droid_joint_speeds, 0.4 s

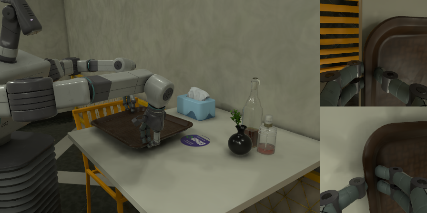R joints 119 16 -97 79 118 -81 -75, 662 22 45, -24 25 -94, -66 66 35, 0, tips 0 -7 144, 12 9 145, -12 11 145. L joints 129 105 -106 120 -83 75 -30, 486 407 43, 25 -25 -94, 66 -66 35, 0, tips 0 7 144, 12 -7 146, -12 -7 146. Torso joints 88. Camera 883 -897 476, -18 94 -29, 98 18 -2

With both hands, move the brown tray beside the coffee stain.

[-0.07, -0.03, -0.02, 0.00, -0.06, 0.06, 0.00, 1.00, 0.000, 0.000, 0.000, 0.000, 0.000, 0.000, 0.000, 0.000, 0.000, -0.01, 0.05, -0.11, 0.00, -0.05, -0.10, -0.06, 1.00, 0.000, 0.000, 0.000, 0.000, 0.000, 0.000, 0.000, 0.000, 0.000, -0.001]
